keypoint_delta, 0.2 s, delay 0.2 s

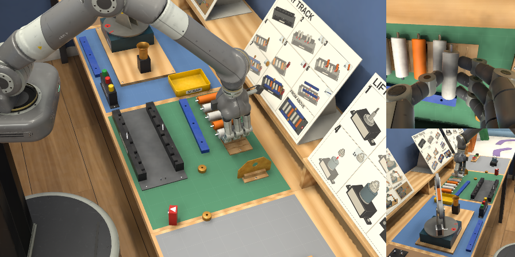R 135 1169 1257, 5 99 15, 36 12 -93, 21, tips 0 -24 175, 30 20 178, 0 20 178, -30 20 178. Base. Camera 1238, 1 68 73, 100 -1 0

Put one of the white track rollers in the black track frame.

R408490531569496466558484493t500522491i500489496m500488495r500489496 B500500500
